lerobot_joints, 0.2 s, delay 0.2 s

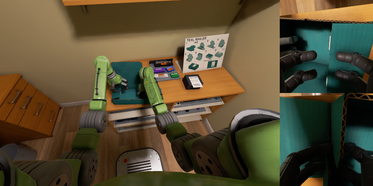R joints -10 11 32 64 134 131 52, 562 -108 772, 6 4 -100, 0 100 4, 0, tips 18 6 134, 18 18 140, -18 6 133, -18 -8 134. L joints -8 13 52 47 74 -143 -24, 570 56 865, -2 -27 -96, 9 96 -28, 29, tips 18 22 130, 18 -23 131, -18 -23 130, -18 23 130. Torso joints 640. Base. Camera 100 -10 1476, 56 -8 -82, -15 -99 0
{"right_j1.pos": -9.5, "right_j2.pos": 10.9, "right_j3.pos": 32.3, "right_j4.pos": 64.5, "right_j5.pos": 134.0, "right_j6.pos": 131.3, "right_j7.pos": 52.3, "right_grip.pos": 0, "right_thumb_x.pos": 18.0, "right_thumb_y.pos": 5.9, "right_thumb_z.pos": 133.8, "right_index_x.pos": 18.4, "right_index_y.pos": 18.5, "right_index_z.pos": 140.4, "right_middle_x.pos": -18.4, "right_middle_y.pos": 6.3, "right_middle_z.pos": 132.9, "right_ring_x.pos": -18.4, "right_ring_y.pos": -8.1, "right_ring_z.pos": 134.3, "left_j1.pos": -8.3, "left_j2.pos": 13.3, "left_j3.pos": 51.6, "left_j4.pos": 47.3, "left_j5.pos": 73.5, "left_j6.pos": -143.2, "left_j7.pos": -24.1, "left_grip.pos": 23, "left_thumb_x.pos": 18.1, "left_thumb_y.pos": 21.9, "left_thumb_z.pos": 130.1, "left_index_x.pos": 18.4, "left_index_y.pos": -23.2, "left_index_z.pos": 130.7, "left_middle_x.pos": -18.4, "left_middle_y.pos": -23.4, "left_middle_z.pos": 130.2, "left_ring_x.pos": -18.4, "left_ring_y.pos": 22.9, "left_ring_z.pos": 130.4, "t1.pos": 640.4, "forward.pos": 0.0, "left.pos": 0.0, "turn_left.pos": 0.0}

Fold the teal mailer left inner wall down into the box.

{"right_j1.pos": -9.8, "right_j2.pos": 11.4, "right_j3.pos": 30.6, "right_j4.pos": 63.7, "right_j5.pos": 134.8, "right_j6.pos": 129.4, "right_j7.pos": 53.7, "right_grip.pos": 0, "right_thumb_x.pos": 17.9, "right_thumb_y.pos": 21.8, "right_thumb_z.pos": 120.1, "right_index_x.pos": 18.4, "right_index_y.pos": -0.5, "right_index_z.pos": 135.3, "right_middle_x.pos": -18.4, "right_middle_y.pos": -2.6, "right_middle_z.pos": 129.5, "right_ring_x.pos": -18.4, "right_ring_y.pos": 2.0, "right_ring_z.pos": 130.3, "left_j1.pos": -7.7, "left_j2.pos": 14.1, "left_j3.pos": 43.8, "left_j4.pos": 49.6, "left_j5.pos": 68.9, "left_j6.pos": -134.6, "left_j7.pos": -31.7, "left_grip.pos": 23, "left_thumb_x.pos": 17.8, "left_thumb_y.pos": 21.8, "left_thumb_z.pos": 130.5, "left_index_x.pos": 18.4, "left_index_y.pos": -23.2, "left_index_z.pos": 130.4, "left_middle_x.pos": -18.4, "left_middle_y.pos": -23.5, "left_middle_z.pos": 130.2, "left_ring_x.pos": -18.4, "left_ring_y.pos": 22.8, "left_ring_z.pos": 130.6, "t1.pos": 639.5, "forward.pos": 0.0, "left.pos": 0.0, "turn_left.pos": 0.0}
